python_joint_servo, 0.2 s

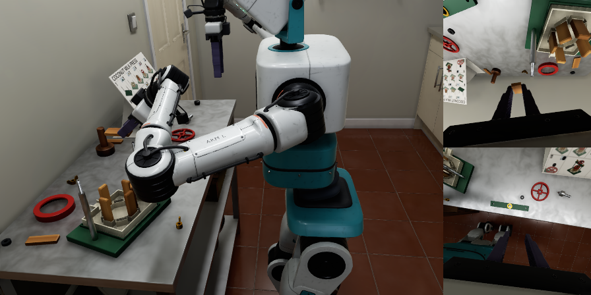R joints 120 64 -77 123 125 -114 69, 295 -265 302, 0 0 -100, 0 -100 0, 43. L joints 79 33 -71 123 44 -83 -99, 530 31 225, 72 -30 -63, 18 95 -25, 25. Torso joints 384. Base. Camera 92 927 641, 16 -87 -46, -99 -14 -7
right.servo_j([2.096, 1.110, -1.351, 2.151, 2.187, -1.987, 1.200])
right.gripper.move(0.043)
left.servo_j([1.386, 0.579, -1.233, 2.149, 0.771, -1.442, -1.731])
left.gripper.move(0.025)
torso.move(0.384)
base.move(0.000, 0.000, 0.000)

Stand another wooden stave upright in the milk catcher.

left.servo_j([1.318, 0.719, -1.105, 2.180, 0.888, -1.387, -1.604])
left.gripper.move(0.015)
